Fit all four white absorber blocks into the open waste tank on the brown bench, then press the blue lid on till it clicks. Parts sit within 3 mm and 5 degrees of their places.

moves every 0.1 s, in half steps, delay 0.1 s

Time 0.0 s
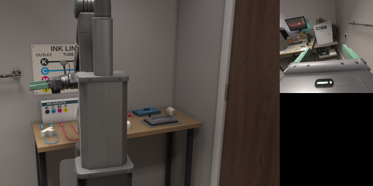C513 R383564544407507464464507593110e453481516

hold
B500496500
B501487500
B502475500
R506498501 B503462500
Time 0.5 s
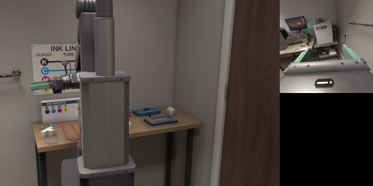C513 R385564545407507464464506593110e455481517

B504451500
B505443500
B505439500
B506436500
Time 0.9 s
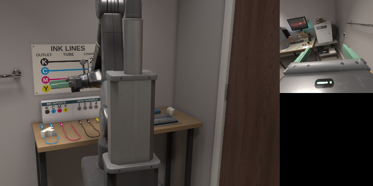C513 R406564553407507464464507593110e473481524

B506436500
R502500500 B505438500
B504444500
B504452500
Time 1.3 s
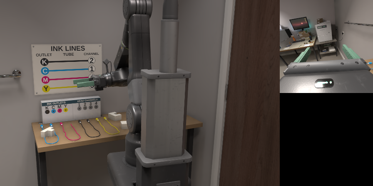C513 R431564563407507464464507593110e498481534

B503463500
B502475500
B501488500
hold
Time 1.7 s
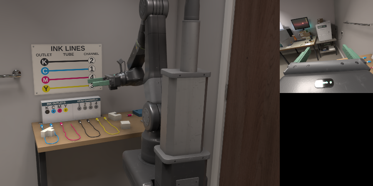C513 R445564568407507464464507593110e514481540

hold
hold
hold
R491506505503504496460
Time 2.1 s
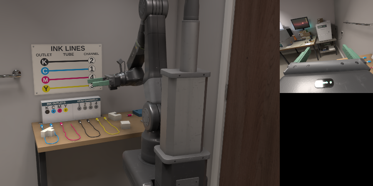C513 R444564568407507464464507593110e514481540

R480514513503510492460
R464524522504518489460
R450532530507524485460
R441540535507528483466
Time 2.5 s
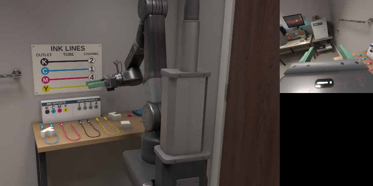C513 R438568572405514473473506596076e513481539

R437546538507530481500
R434552540506530479500
R434554542504532476500
R434558544504532476500
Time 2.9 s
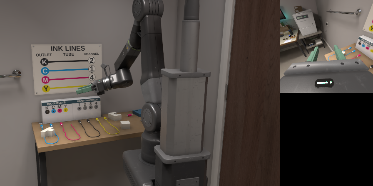C513 R423580581405530496497504600053e507482541

R432562543504532476500
R430568541502530478500
R432572541499530480500
R434578540499528480500
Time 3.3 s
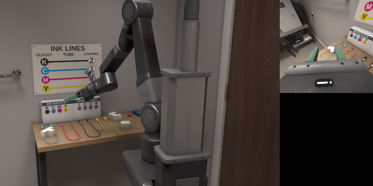C513 R410592589411543514517502599053e498485545

R439580534499524482500
R447576527498518488500
R458570521497512491500
R473554514
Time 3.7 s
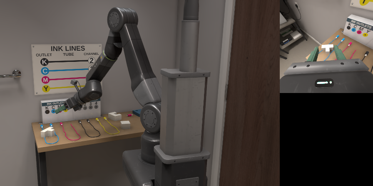C513 R396610597420554527533500595053e480495556

R485536508
R495520503
R500508500
R502502498
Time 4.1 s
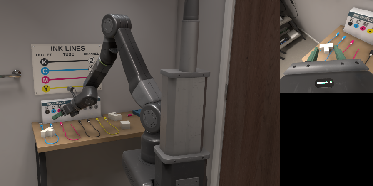C513 R394616598421554528533500594053e476499560

hold
R502498498
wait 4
R503496496
hold
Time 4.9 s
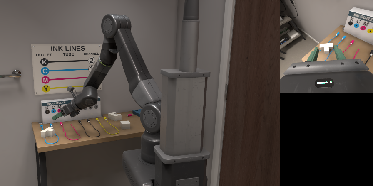C513 R394616598421554528533500594053e476499560

hold
hold
R491508503
R477520506
R462540510
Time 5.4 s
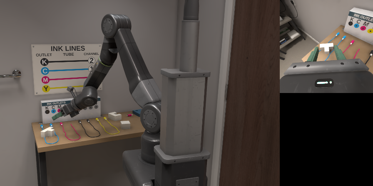C513 R393616598421554528533500594053e475499560

R456556511502502500500
R464562510
R479558507
R491544503
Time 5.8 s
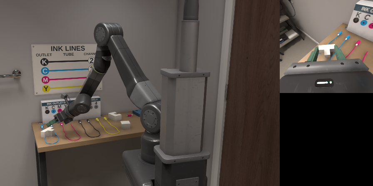C513 R384629600421554529534500594053e464512568

R500528500
R502512500
R502502498
hold
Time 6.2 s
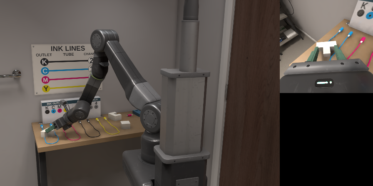C513 R383635601421554529534500594053e462515571

R502496498500500500460
R502498500500500500460
R502498498500500500460
R502498498
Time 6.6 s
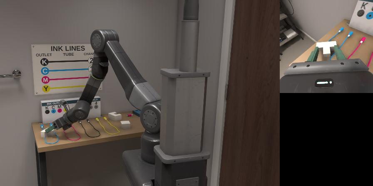C513 R383635601421554529534500594053e462515570

hold
R502498498500500500464
hold
hold
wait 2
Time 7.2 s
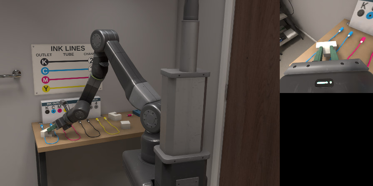C513 R383635600421554529534499594024e462515570

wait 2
R504480501
R510462504
R533446512500504502500
R557442522500508500500
R580444532500512500500
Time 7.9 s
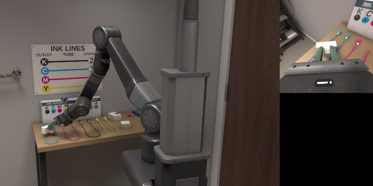C513 R388627602421554530536500593024e469507567

R591454538500514500500
R599464541500516500500
R600470543500516500500
R600474541502516500500
